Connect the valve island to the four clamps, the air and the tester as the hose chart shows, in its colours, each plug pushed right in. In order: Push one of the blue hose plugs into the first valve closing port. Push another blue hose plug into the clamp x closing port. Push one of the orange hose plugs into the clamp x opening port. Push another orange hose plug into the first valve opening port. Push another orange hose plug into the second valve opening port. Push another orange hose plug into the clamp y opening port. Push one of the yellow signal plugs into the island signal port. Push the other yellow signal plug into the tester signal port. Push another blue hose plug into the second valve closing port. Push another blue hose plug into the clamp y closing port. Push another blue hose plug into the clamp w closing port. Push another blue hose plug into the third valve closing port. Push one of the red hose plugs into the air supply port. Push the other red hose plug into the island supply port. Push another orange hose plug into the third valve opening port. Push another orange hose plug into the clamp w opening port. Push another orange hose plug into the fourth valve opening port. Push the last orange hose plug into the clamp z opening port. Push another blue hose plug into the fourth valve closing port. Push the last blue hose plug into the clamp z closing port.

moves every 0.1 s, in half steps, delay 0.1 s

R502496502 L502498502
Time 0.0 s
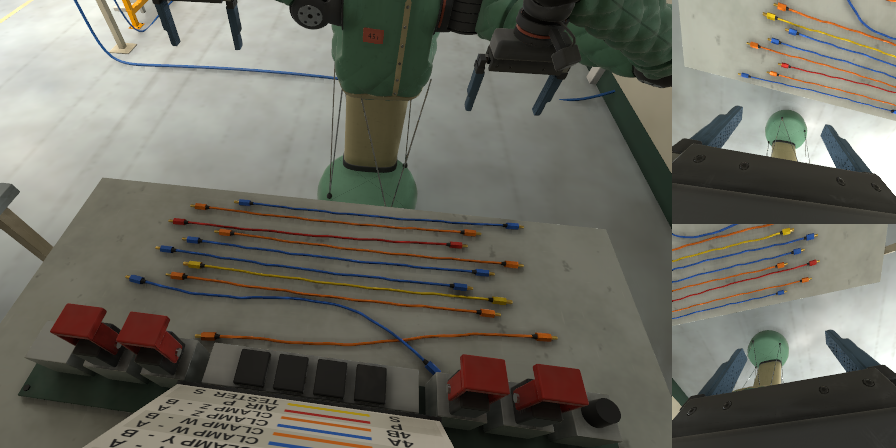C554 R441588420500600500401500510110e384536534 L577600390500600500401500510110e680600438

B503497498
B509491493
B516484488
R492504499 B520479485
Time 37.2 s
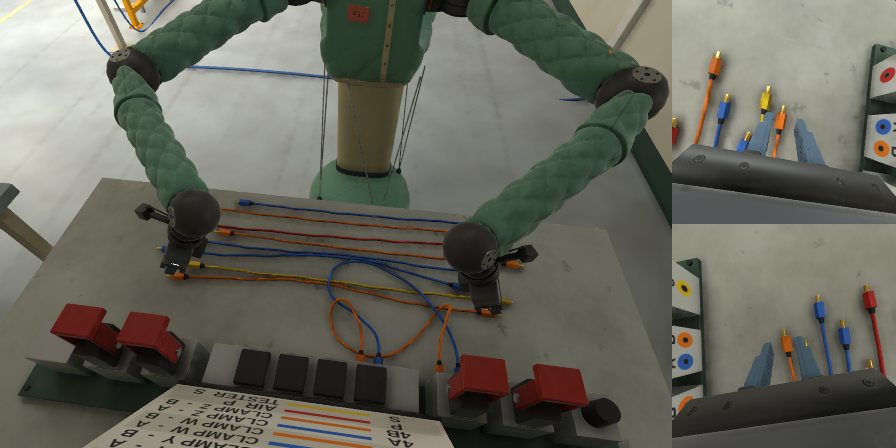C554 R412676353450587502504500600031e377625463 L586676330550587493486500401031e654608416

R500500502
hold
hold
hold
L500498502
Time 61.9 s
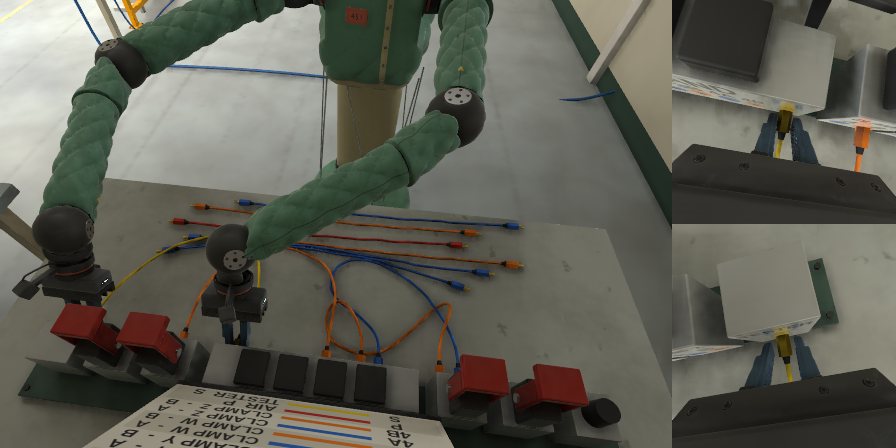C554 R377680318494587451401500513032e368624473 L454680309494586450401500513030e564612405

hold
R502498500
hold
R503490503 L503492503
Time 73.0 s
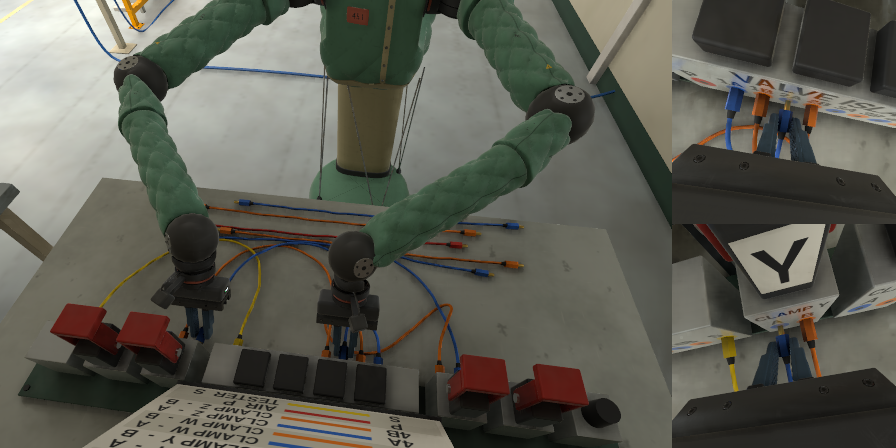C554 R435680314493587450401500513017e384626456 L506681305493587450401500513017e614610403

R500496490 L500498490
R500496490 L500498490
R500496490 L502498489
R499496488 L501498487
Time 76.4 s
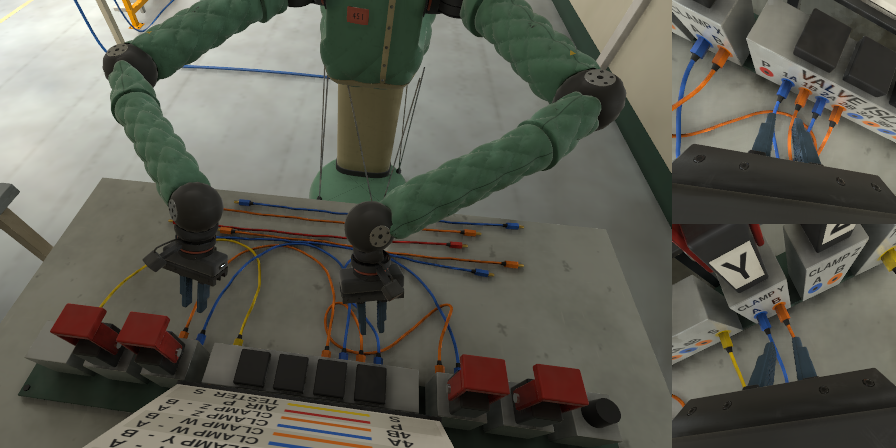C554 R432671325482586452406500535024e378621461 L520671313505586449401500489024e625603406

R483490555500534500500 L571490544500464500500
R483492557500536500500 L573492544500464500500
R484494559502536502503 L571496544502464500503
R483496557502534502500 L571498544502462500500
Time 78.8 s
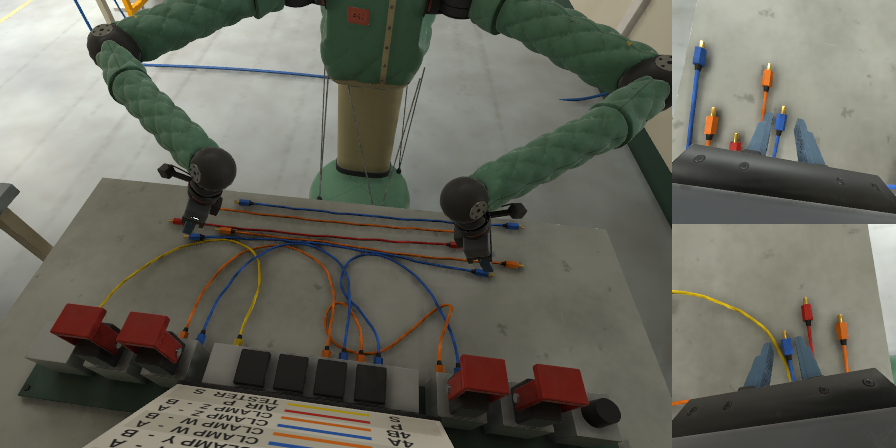C554 R414677380450586500500500600031e362619479 L589677355548587489478500402031e670607426

R465510501 L498534502
R465518501500502500500 L498540502
R470528502 L500538502
R478536501 L500530502
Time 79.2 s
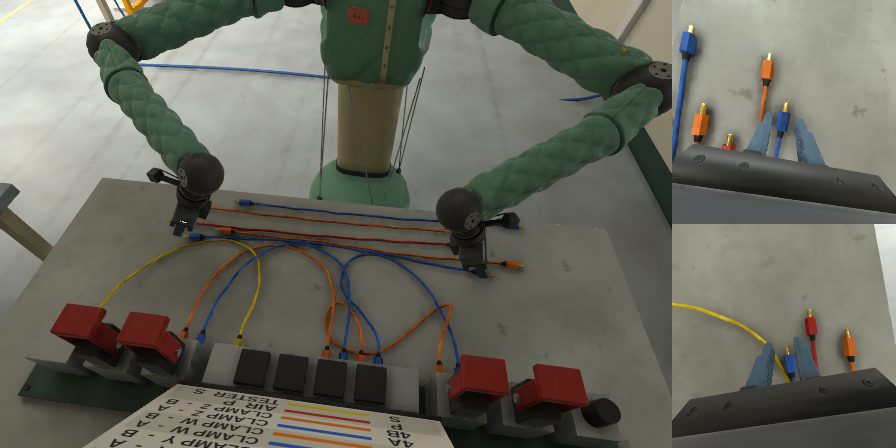C554 R406681380450587500501500600028e360620483 L589686355549587489479500402031e669610425

R490536502 L500518502500500500500
R497532503 L500510502
R500518502
R502508502
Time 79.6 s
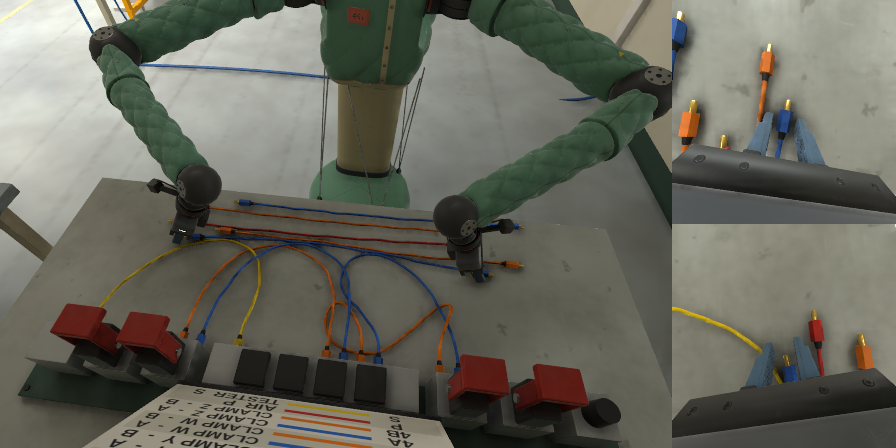C554 R404689380450587500501500600028e360623484 L589690355549587489479500402031e668613425

R509502502
R517498503
R527496500
R533496501
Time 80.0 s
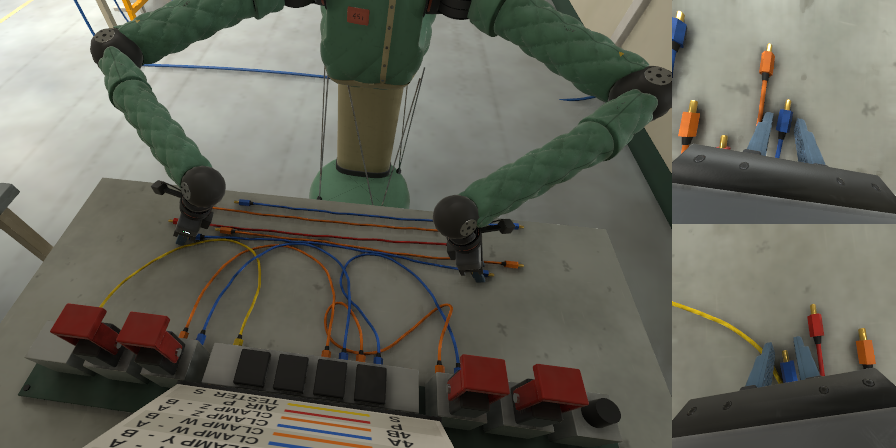C554 R406690380450587500501500600028e360623483 L589690355549587489479500402031e668613425

R535498503
R533498503
R525496501
R515496501
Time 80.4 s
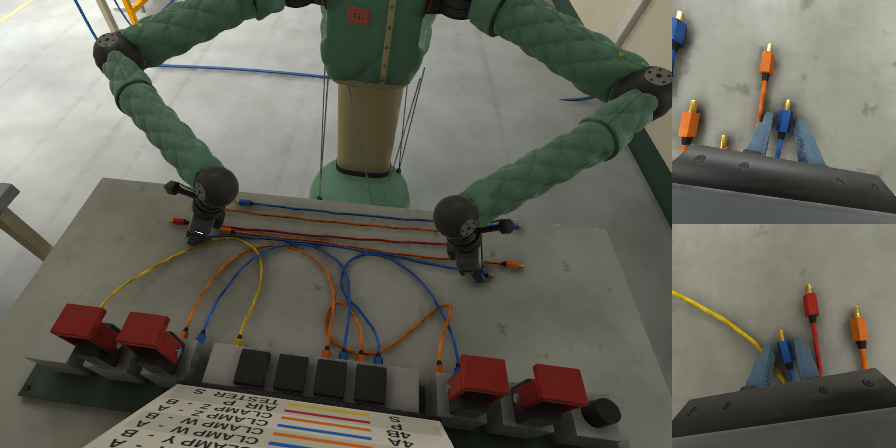C554 R413690380450586500501500600028e363624480 L589690355549587489479500402031e668613425

hold
hold
R500498502500500500472 L500498502500500500469
hold
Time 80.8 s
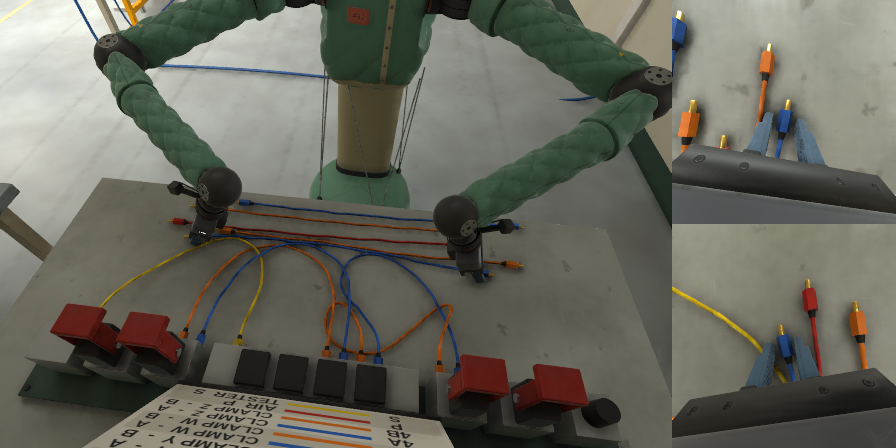C554 R414690380450587500501500600028e364625479 L589690355549587489479500402031e668613425

hold
hold
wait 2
R502486502 L502488502e488496492
R503474497500496500500 L502474498500502500500e488490492
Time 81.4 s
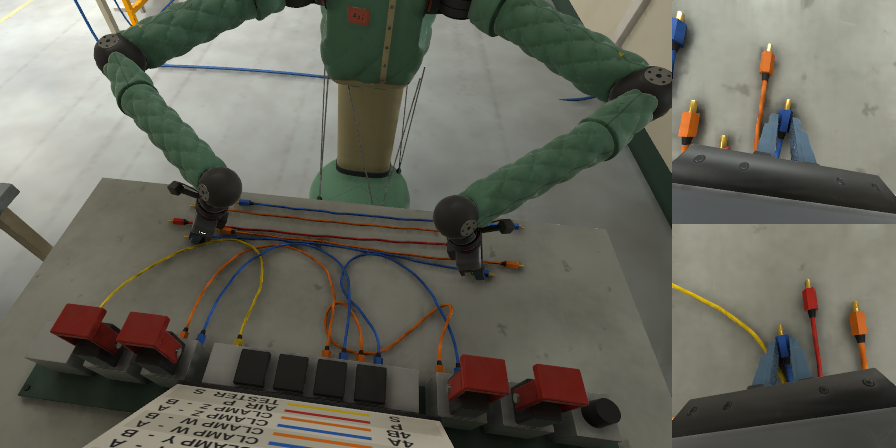C554 R414690380450586500501500600017e364625479 L589690355549587489479500402017e668613425

R509456484500490500500 L499456486500510500500e490480492
R516446470500484500500 L498446474500516500500
R526438451500478500500 L499440457500524500500
R533434436500470500500 L497436446500530500500
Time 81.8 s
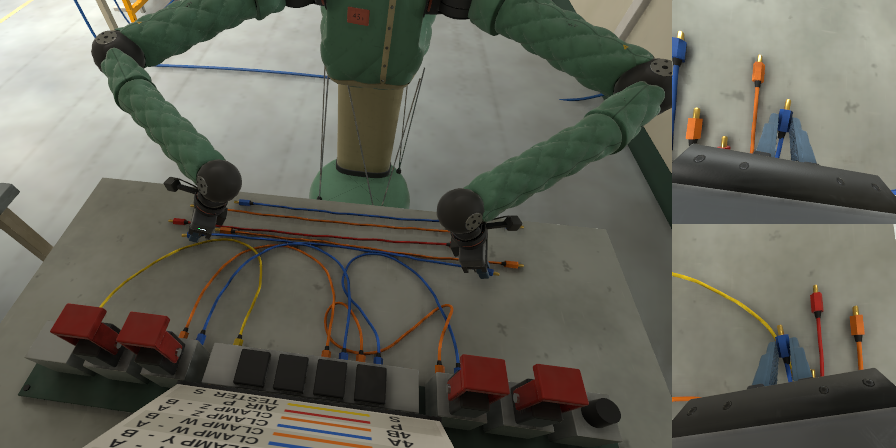C554 R415684377450587498496500600017e365621477 L589684352548587487474500404017e668608425

R536436429500466500500 L497436439498534500500
R538438429498464500500 L496438435498538500500
R543448432498464500500 L497448439500536500500
R549456432498464500500 L496458442500536500500
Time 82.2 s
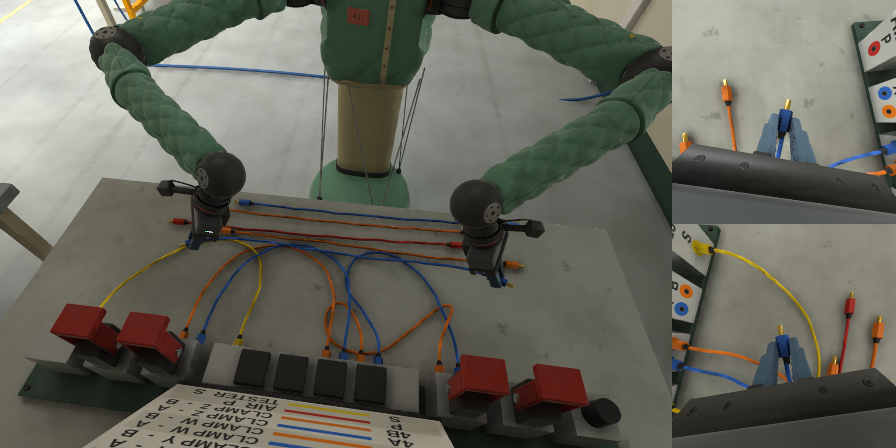C554 R423669361452587485470499595017e370615468 L588669338543587475449500414017e668601424

R554474435500464500500 L498472445498538500500
R560484438500464498500 L497486449498538500500
R563492442498464498500 L500492453498536500500
R564496443498464500500 L499494455500536500500
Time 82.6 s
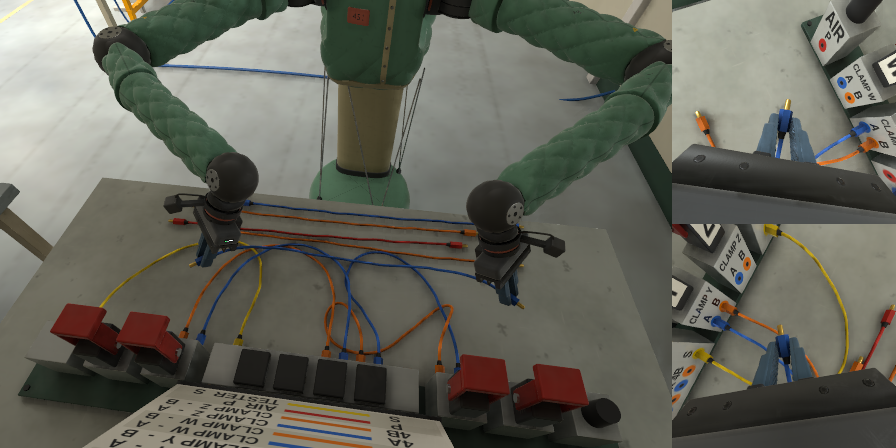C554 R435663346458587473445499583017e378611460 L587663325534587464427500432017e667598424

R566498445500464500500 L498496453500536500500
R566498443500464500500 L498498453498536500500
R566502445498464498500 L499500457498536500500
R573506448498464498500 L499504459500538500500
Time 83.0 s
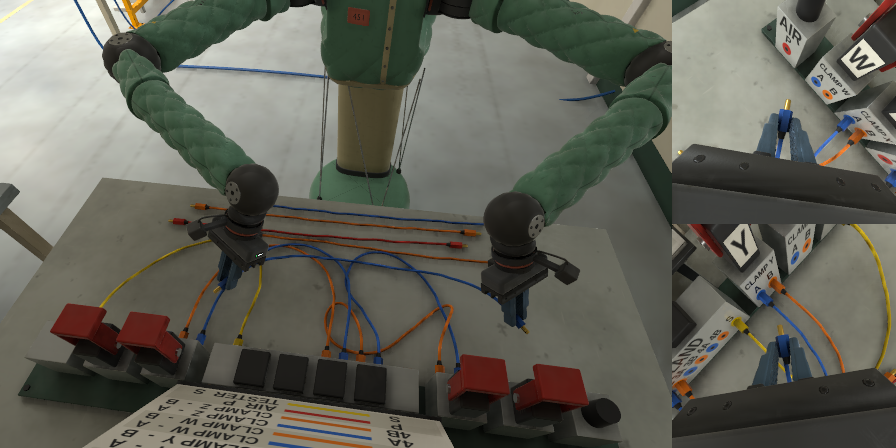C554 R450663332467587463424499565017e387611451 L587663314523587456411500454017e668599424

R578512453500464500500 L500512463500538500500
R586520453500464500500 L501518467498538500500e488516490
R587524457498464498500 L504522471498536500500
R588526461498466498500 L502522471500534500500
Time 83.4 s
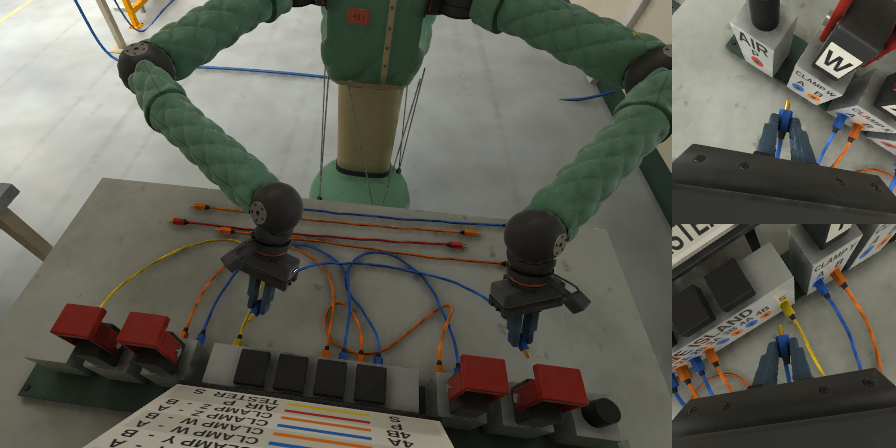C554 R467666320478587455409499542017e398612443 L588667305509587451402500482017e669601425

R582526464500468498500 L499524476500532500500
R573526468500472500500 L499526478500530500500
R553530479500478500500 L501528485500522500500
R530530489500488498500 L498528492498512500500
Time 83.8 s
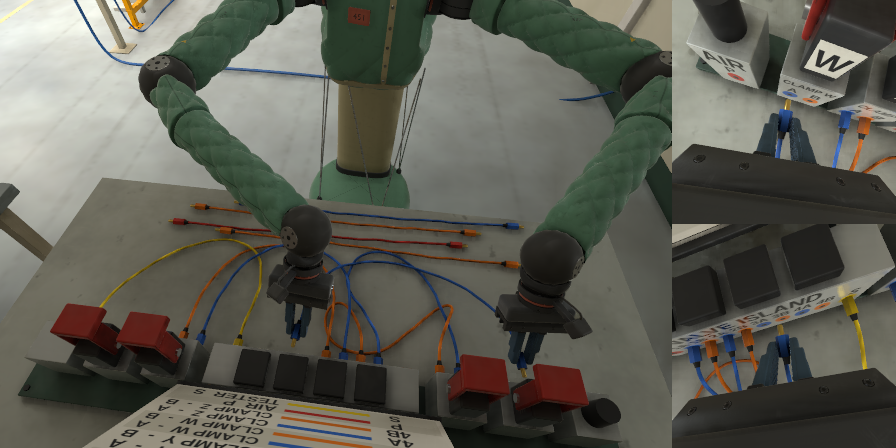C554 R486672311490587451402499519017e410616437 L588673299497587450400501507017e669604425

R513528495500494498500 L498528498498506500500
R502522500 L498520502500502500500
R498514502 L499512504
R499506504 L499506504
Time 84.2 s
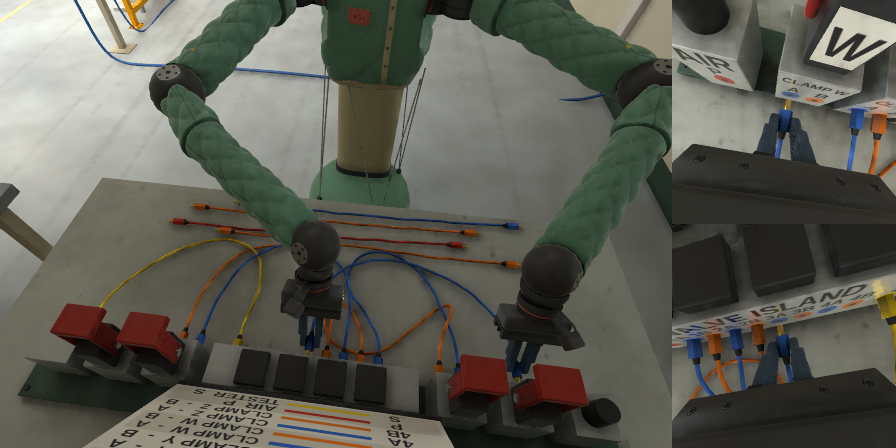C554 R490679309494587451401500513017e413619435 L588679297494586450401500513017e668608425

hold
hold
hold
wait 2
R497498503 L497496503
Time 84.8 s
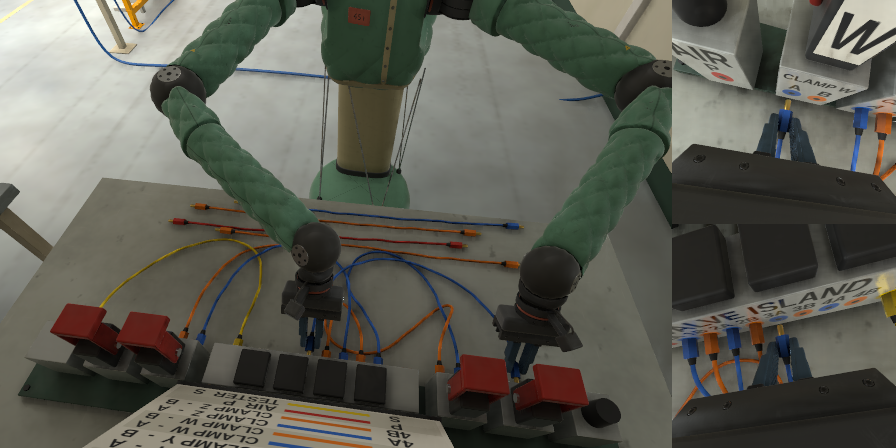C554 R490681309493587451401500513017e413620435 L588681297494587450401500513017e668608425

R495498503
L497494503
hold
hold
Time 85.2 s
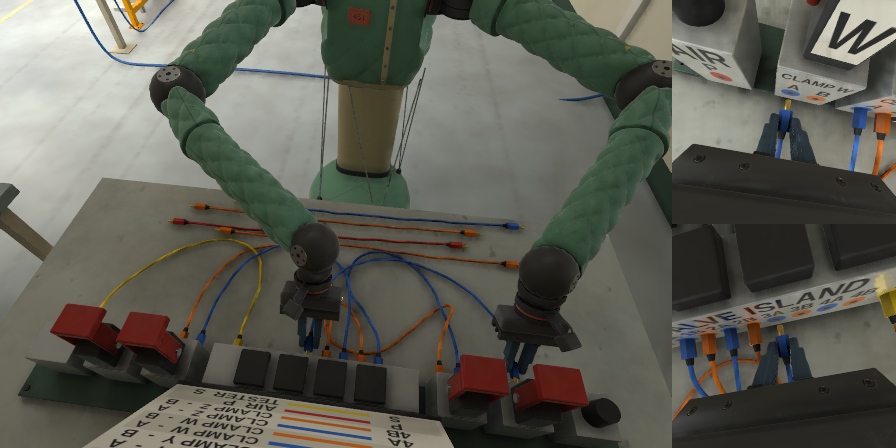C554 R489681310493587451401500513017e413620436 L588681297494587450401500513017e668608424

R500496498 L497496497
R499496496 L498496492
hold
R498496500 L498496500
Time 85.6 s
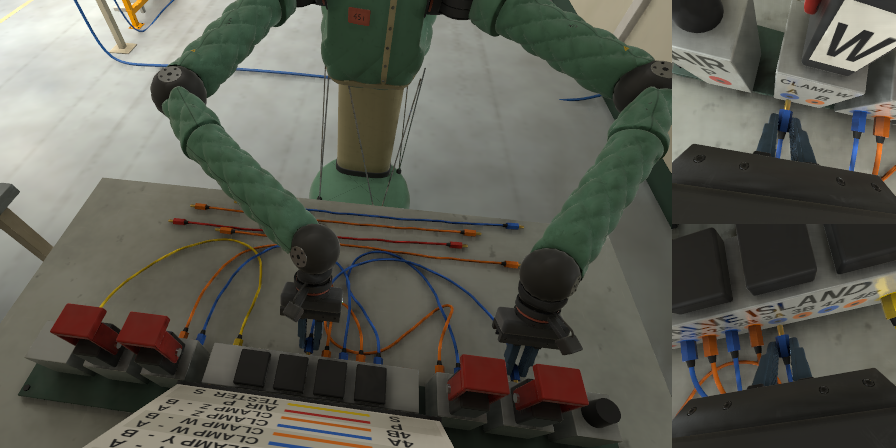C554 R490681309493587451401500513017e414620435 L588681296494587450401500513017e667608424

hold
hold
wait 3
R500496500 L496496501
R499496496 L497494497
